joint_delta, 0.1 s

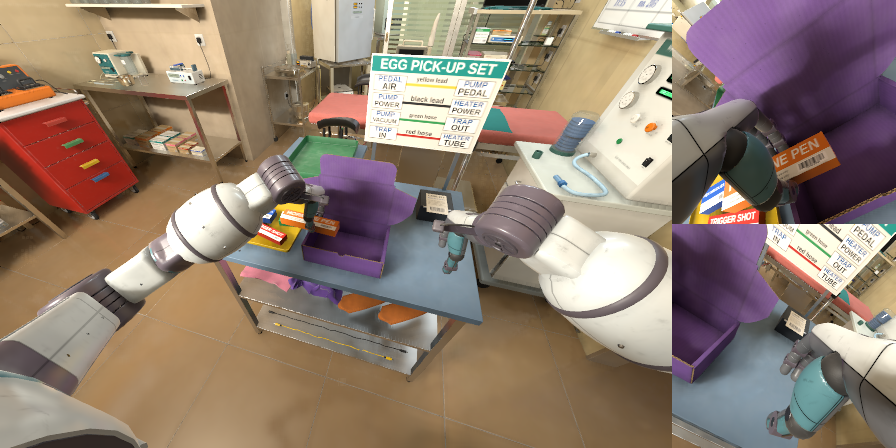R joints 72 48 -54 130 37 -94 63, 619 -142 178, 0 -1 -100, 100 0 0, 60, tips 22 18 153, 30 98 155, 6 98 155. L joints 55 46 -33 118 34 -86 43, 693 238 124, -1 -1 -100, -100 -1 1, 40, tips 21 -28 153, 30 -87 155, 6 -90 154. Torso joints 487. Base. Head 16 44. Camera 191 23 635, 69 20 -70, 28 -96 0

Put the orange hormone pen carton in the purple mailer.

R499501500500500501500501t500500500i500500500m500500500 L528449459502464464526485t501487497i500510498m500504499 B500500500
